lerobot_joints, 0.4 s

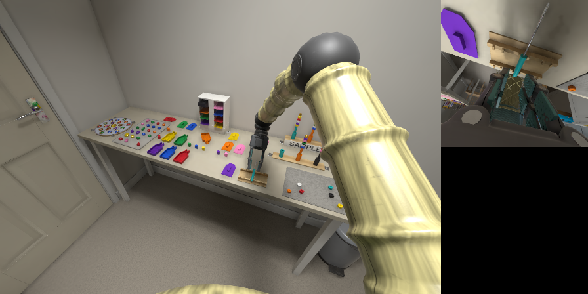R joints 120 -9 3 76 14 -83 12, 746 -64 872, -63 11 -77, -17 -99 0, 31. Torso joints 593. Camera 136 12 1454, 78 11 -62, 14 -99 0
{"j1.pos": 120.3, "j2.pos": -9.1, "j3.pos": 2.9, "j4.pos": 75.5, "j5.pos": 13.8, "j6.pos": -82.8, "j7.pos": 11.9, "grip.pos": 28, "t1.pos": 593.4}

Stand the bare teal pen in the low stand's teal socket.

{"j1.pos": 120.4, "j2.pos": -9.0, "j3.pos": 2.9, "j4.pos": 75.8, "j5.pos": 13.7, "j6.pos": -82.7, "j7.pos": 11.7, "grip.pos": 28, "t1.pos": 593.3}
